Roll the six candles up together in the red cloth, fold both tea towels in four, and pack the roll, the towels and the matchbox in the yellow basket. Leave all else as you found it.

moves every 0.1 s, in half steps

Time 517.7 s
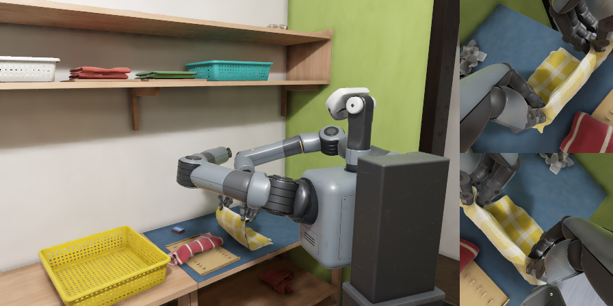C512 R515630558477596482555528578000t518541623i524558624m506553626r487548621e596552555 L492628587478596483411473464000t516460624i524447626m506448626r487452621e473567502

R499496497 L497490496
L497488494
R498496499 L495484493
R498494499 L493482492
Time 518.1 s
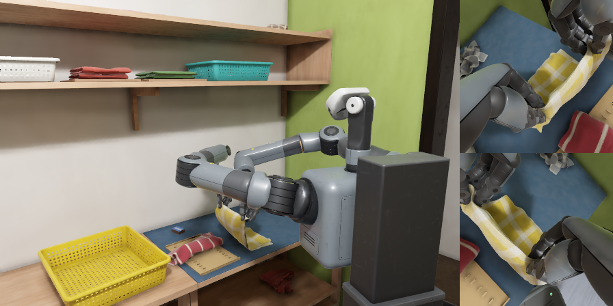C512 R515629558477596482555528578000t518541623i524557624m506553626r487548621e596552554 L491625586478596483411473464000t516460624i524447626m506448626r487452621e472566501

R498492499 L493482492
R499494497 L494480490
R499494497 L494480490
R498494499 L493482492
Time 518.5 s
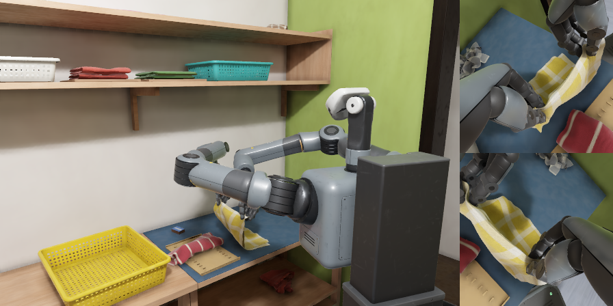C512 R514628558477596482555528578000t518541623i524557624m506553626r487548621e596552554 L490621583478596483411473464000t516460624i524447626m506448626r487452621e471565498

R500494500 L495484493
R500496500 L497486494
L496490495
R499498497 L496492498
